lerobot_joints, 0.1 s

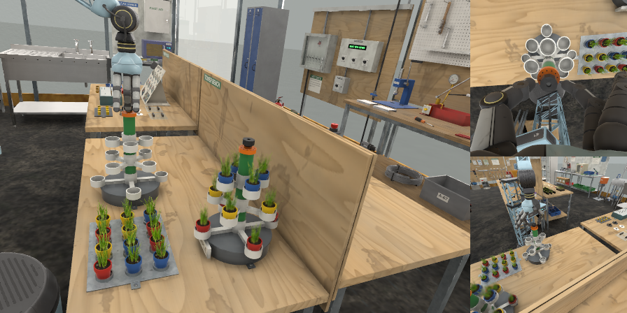R joints 31 13 -5 105 1 61 85, 535 -339 1132, 1 0 -100, -52 -85 0, 50, tips 0 -38 176, 30 121 160, 0 35 178, -30 120 161. Torso joints 475. Camera -15 -1368 1408, 69 62 -37, 69 -72 10
{"j1.pos": 31.5, "j2.pos": 13.2, "j3.pos": -4.8, "j4.pos": 105.5, "j5.pos": 1.4, "j6.pos": 60.8, "j7.pos": 84.6, "grip.pos": 33, "thumb_x.pos": 0.0, "thumb_y.pos": -37.6, "thumb_z.pos": 175.7, "index_x.pos": 30.3, "index_y.pos": 121.0, "index_z.pos": 160.2, "middle_x.pos": 0.0, "middle_y.pos": 35.4, "middle_z.pos": 177.9, "ring_x.pos": -30.3, "ring_y.pos": 119.9, "ring_z.pos": 160.5, "t1.pos": 475.2}

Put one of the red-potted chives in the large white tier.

{"j1.pos": 32.2, "j2.pos": 11.9, "j3.pos": -5.4, "j4.pos": 103.9, "j5.pos": 1.5, "j6.pos": 63.7, "j7.pos": 83.3, "grip.pos": 39, "thumb_x.pos": 0.0, "thumb_y.pos": -42.4, "thumb_z.pos": 175.7, "index_x.pos": 30.3, "index_y.pos": 123.3, "index_z.pos": 157.7, "middle_x.pos": 0.0, "middle_y.pos": 40.2, "middle_z.pos": 177.9, "ring_x.pos": -30.3, "ring_y.pos": 124.1, "ring_z.pos": 158.1, "t1.pos": 475.2}
